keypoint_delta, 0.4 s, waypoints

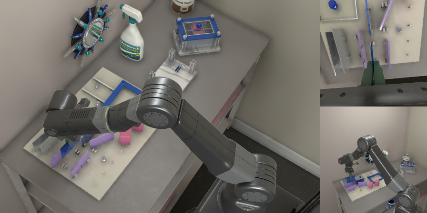R -211 1298 701, 0 100 0, 82 0 -57, 2. Base. Camera 1445, 6 83 55, 100 -8 0

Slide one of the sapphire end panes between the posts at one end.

R554446553504499497491499496
